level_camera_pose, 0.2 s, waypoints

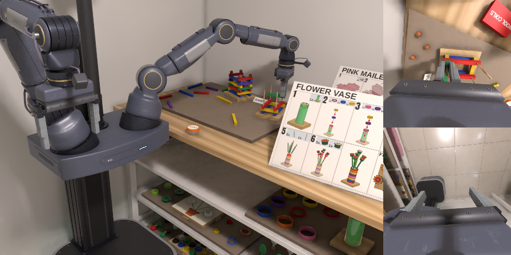R -268 337 746, 0 100 0, -71 0 -70, 110. L 412 499 1560, 0 100 0, -50 0 -87, 12. Base. Camera 1426, 0 39 92, 100 0 0
R433584436500600500429500430110 L603625640500600500450500413012 B500500500

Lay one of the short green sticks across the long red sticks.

L603629640500600500450500413009
